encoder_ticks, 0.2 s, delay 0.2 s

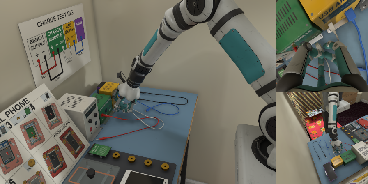R joints 34 42 95 40 25 110, 671 -312 42, 44 2 -90, -89 -3 -45, 0, tips 0 0 127, 20 -6 147, 9 8 132, -9 8 132, -20 -6 147. Torso joints 647. Base. Camera 272 520 647, 30 -81 -50, -94 -33 -4
2432,2528,3131,2509,2330,3296,0,0,0,127,20,-6,147,9,8,132,-9,8,132,-20,-6,147,647,0,0,2048

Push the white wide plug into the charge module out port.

2453,2559,3097,2640,2386,3180,0,0,3,126,19,-7,147,4,4,127,-6,6,130,-20,-6,146,647,0,0,2048
